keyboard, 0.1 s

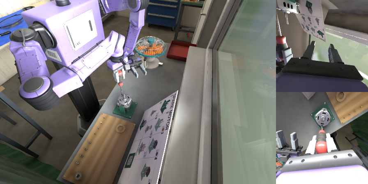R -95 527 550, 0 100 0, -70 0 -71, 30. L 23 581 643, 44 6 -90, 90 1 44, 46. Base. Camera 755, 1 76 65, 100 -1 0

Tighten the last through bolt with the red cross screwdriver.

R> d1 e13 x30
